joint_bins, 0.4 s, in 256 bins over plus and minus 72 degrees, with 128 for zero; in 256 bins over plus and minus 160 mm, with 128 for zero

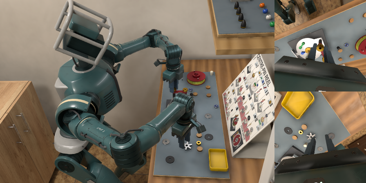R joints 109 43 -105 106 -78 84 -89, 445 -177 104, 0 0 -100, -51 -86 0, 33. L joints 86 45 -74 117 94 -103 -142, 393 163 116, -1 0 -100, 56 83 0, 24. Torso joints 291. Base. Camera 452 -965 976, -17 78 -60, 99 13 -11

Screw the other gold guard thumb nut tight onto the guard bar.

128 128 128 128 128 128 128 76 127 128 130 128 127 127 90 88 128 128 128 128
